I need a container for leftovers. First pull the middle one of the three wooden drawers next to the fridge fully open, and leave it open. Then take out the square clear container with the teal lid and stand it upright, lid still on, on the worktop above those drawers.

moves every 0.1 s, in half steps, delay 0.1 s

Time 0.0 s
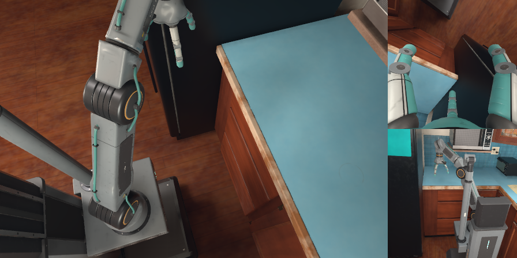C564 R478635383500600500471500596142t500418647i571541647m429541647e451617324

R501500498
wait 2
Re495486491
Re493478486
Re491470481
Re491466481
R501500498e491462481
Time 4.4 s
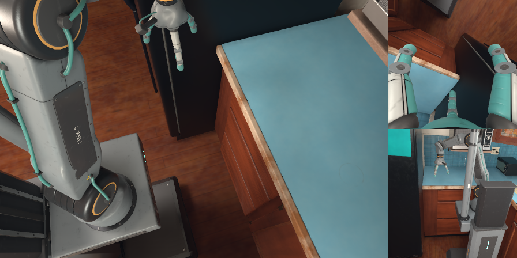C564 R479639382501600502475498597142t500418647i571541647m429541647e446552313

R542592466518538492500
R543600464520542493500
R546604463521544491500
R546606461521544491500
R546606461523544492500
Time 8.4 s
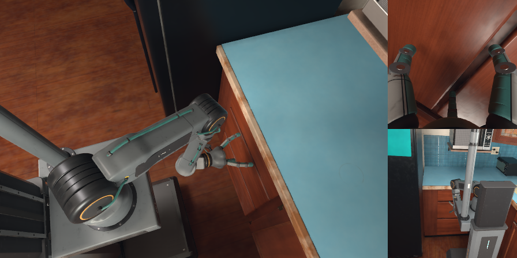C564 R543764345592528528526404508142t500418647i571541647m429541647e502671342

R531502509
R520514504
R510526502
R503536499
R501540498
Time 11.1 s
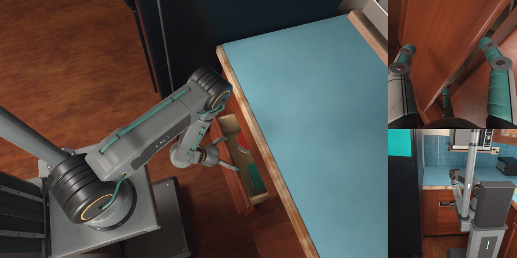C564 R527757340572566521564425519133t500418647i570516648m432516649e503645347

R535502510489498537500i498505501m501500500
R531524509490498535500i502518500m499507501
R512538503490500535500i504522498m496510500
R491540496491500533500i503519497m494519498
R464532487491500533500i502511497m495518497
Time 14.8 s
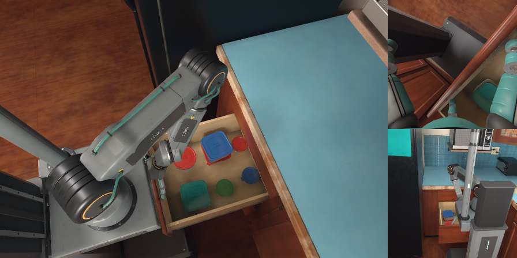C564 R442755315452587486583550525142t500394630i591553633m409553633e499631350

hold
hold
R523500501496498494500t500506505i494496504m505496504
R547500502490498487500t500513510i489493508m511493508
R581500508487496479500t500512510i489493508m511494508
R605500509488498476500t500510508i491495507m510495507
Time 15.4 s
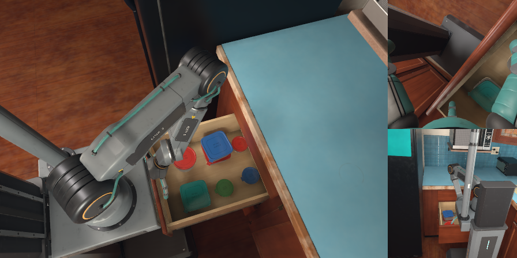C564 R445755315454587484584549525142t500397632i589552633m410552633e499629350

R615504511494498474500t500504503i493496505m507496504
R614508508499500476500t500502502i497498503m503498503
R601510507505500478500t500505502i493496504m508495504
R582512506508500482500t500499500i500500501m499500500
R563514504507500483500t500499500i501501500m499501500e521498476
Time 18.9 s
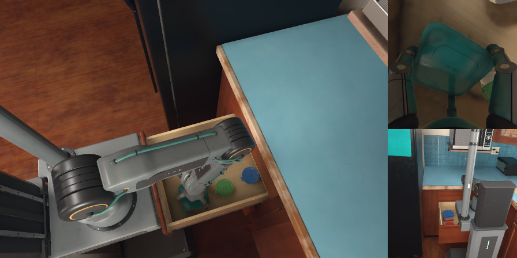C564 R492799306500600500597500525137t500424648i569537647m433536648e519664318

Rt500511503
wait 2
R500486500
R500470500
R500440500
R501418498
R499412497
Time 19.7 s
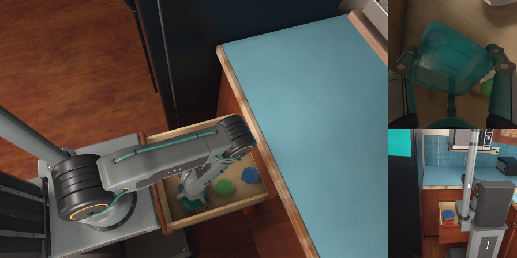C564 R491795307500600500597500525137t500424648i569537647m434535648e520660318

R499424497
R499450497i476490505m525491504
hold
hold
hold
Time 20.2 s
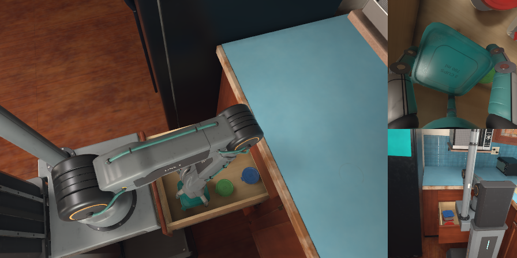C564 R491782306500600500597500525137t500424648i569537647m434535648e521647319

hold
R504476500
R510452502500498500500
R517418505
R522396505
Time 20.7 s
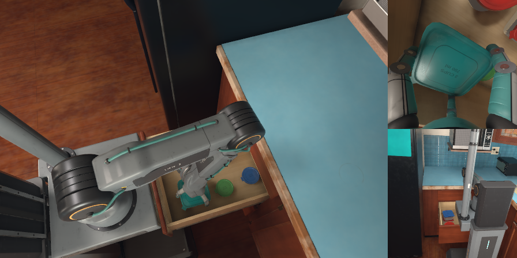C564 R492777307500600500597500526137t500424648i569537647m434535648e521644319

R526376506i475491505m526491504
R527368507
R529362508
R529360508500498500500
R529358508
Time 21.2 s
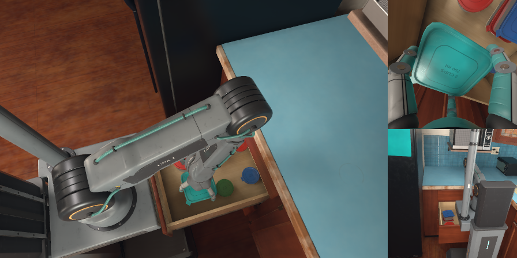C564 R498752308500600500597500526137t500424648i569537647m434536648e518617317

R527360507
R528360505
R528360505
R530360506500498500500
R531360509
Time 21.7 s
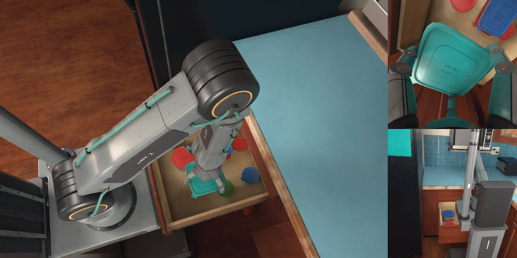C564 R504723310500600500596500527137t500425648i569537647m434536648e504585310

R535362510
R541364510
R553370513499498502500
R567380517
R581396523
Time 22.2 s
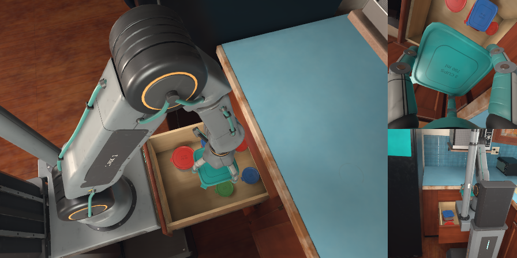C564 R512696313500600500596500528137t500425648i569537647m434536648e483563301

R595412526t501510502i474492505
R604432530
R613450531
R613470531
R613484531
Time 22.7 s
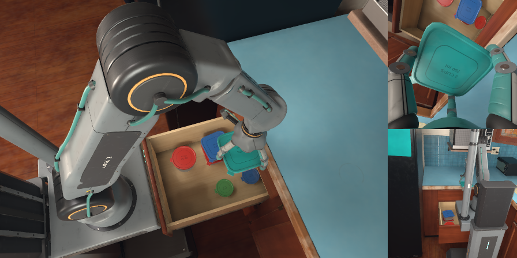C564 R532681318500600500596501529136t500425648i569537647m434536648e480561299

R610494532
R608500532
R604502530
R601502529t501510502m527491504
R595502526
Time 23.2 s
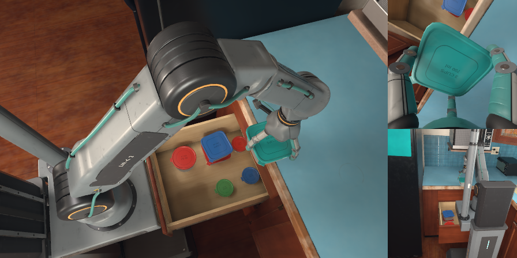C564 R554680325499600500596501529136t500425648i569537647m434536648e493571303

R591504525
R586508522
R578512521
R559520516
R537524509
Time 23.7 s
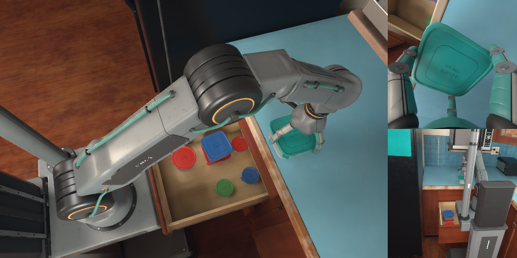C564 R572681331499600500596501529136t500425648i569537647m434536648e505584306

R518526503
R506522500
hold
Rt501509502m528491504
hold
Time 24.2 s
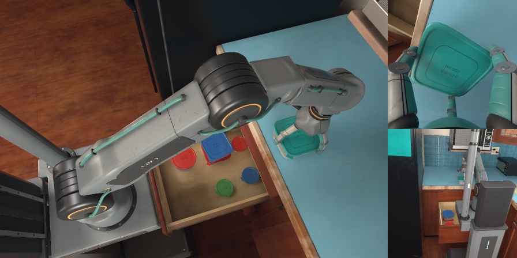C564 R576686332500600500596500529136t500425648i569537647m434536648e509590308

hold
Rt500505502i487496504m514496504
R499500497t500501500i500500501m500500501
Rt500498500i502501500m498501500
R499498497t500496500i503502499m498502499
Rt500489496i507505495m492506495
R499496497t500479488i515511488m483512488
R499494497t500483490i512509490m486510490
R499492497i506505495m492506494
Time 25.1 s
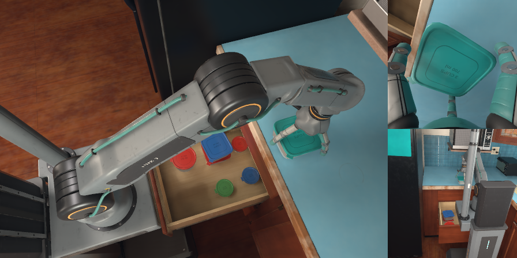C564 R576686332500600500596500529142t500407640i581546640m420545641e508590308

R499484497t500498498m498502498
R497472497t500501500
R495452496
R488432493
R474416489
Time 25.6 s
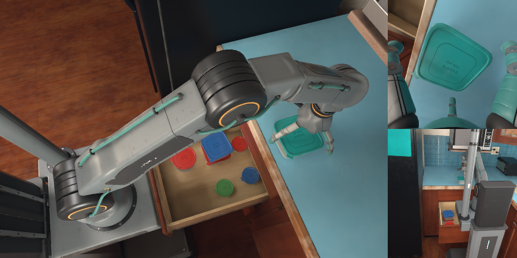C564 R575681331500600500596500529142t500403637i584548637m416549637e507588307

R454408481
R425412471
R402420464
R389438459
R389454459
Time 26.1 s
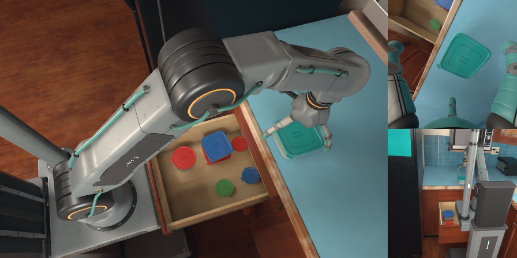C564 R563664327501600500596500529142t500403637i584548637m416549637e496574303

R404470465
R425480471
R454490481
hold
hold
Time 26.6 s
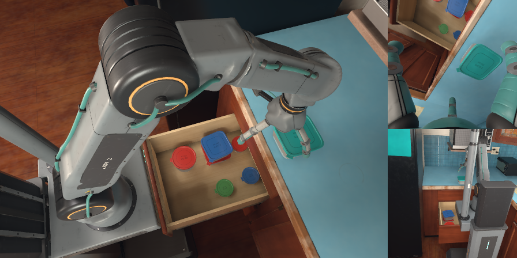C564 R547658321500600500596500529142t500403637i584548637m416549637e481561298

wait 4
R499498497
R500496496
hold
hold
hold
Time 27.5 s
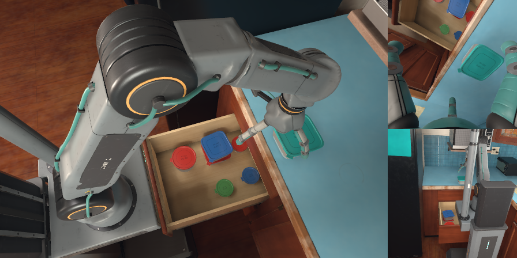C564 R547658321500600500596500529142t500403637i584548637m416549637e480560298

hold
hold
hold
hold
hold
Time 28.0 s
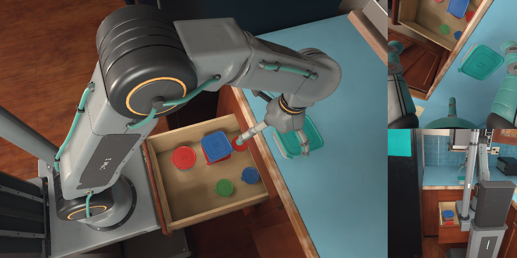C564 R547658321500600500596500529142t500403637i584548637m416549637e480560298

hold
hold
hold
hold
hold
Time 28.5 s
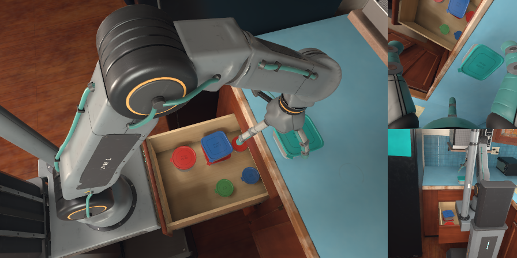C564 R547658321500600500596500529142t500403637i584548637m416549637e480560298

done
